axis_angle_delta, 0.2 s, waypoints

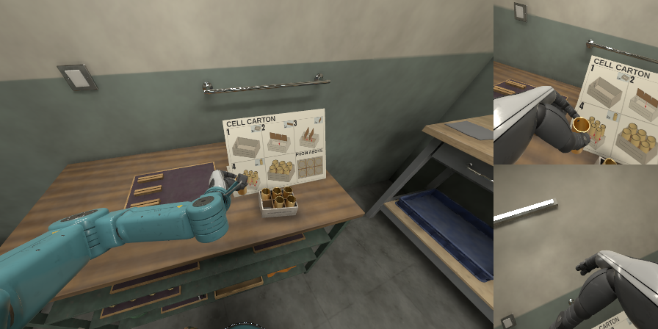R 426 3 592, 35 90 -26, 91 -25 34, 96, tips 15 -12 123, 21 106 124, 4 106 125. L 500 87 157, 64 -51 -58, -61 -80 3, 16, tips 15 -25 124, 15 -66 126, 7 -45 63. Base. Camera 152 12 545, 73 10 -67, 14 -99 0

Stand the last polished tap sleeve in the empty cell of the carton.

right position: 0.0 0.0 0.0; rotation: 0.64 -0.73 -0.24 0.1
left position: -1.2 -8.4 -1.1; rotation: 0.68 0.52 -0.52 4.5; gripper: 0.1; thumb: 0.3 -1.3 -0.3; index: 0.2 1.4 -0.4; middle: 0.0 0.0 0.0
base: 0.0 0.0 0.0
